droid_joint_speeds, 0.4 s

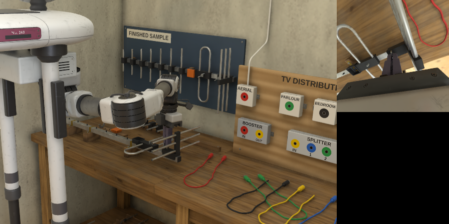R joints 97 95 -85 128 -83 91 -140, 559 -202 103, 1 0 -100, -16 -99 -1, 3. Torso joints 649. Base. Camera -581 -1287 665, 70 66 -27, 69 -72 3

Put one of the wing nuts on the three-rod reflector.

[0.00, 0.12, -0.06, 0.02, 0.04, -0.11, 1.95, 1.00, 0.000, 0.000, 0.000, 0.000]
